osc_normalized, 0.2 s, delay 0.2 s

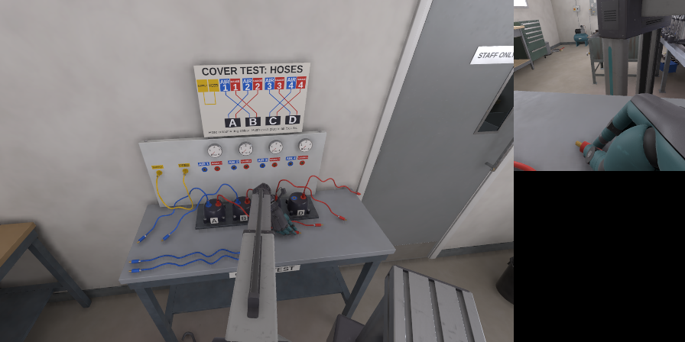R 144 -618 863, -60 -30 -74, -44 90 0, 0, tips 24 47 119, 16 63 122, 6 33 79, -8 30 74, -17 27 69. Base. Head -64 35. Camera -9 90 1696, 35 -74 -58, -90 -43 0

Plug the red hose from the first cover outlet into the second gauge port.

[0.014, 0.002, 0.025, -0.003, -0.008, 0.001, 0.73, -0.045, -0.255, 0.100, -0.028, 0.150, 0.069, 0.000, 0.010, 0.023, 0.001, 0.005, 0.021, -0.010, 0.011, -0.005, 0.000, 0.000, 0.000, 0.000, 0.000]
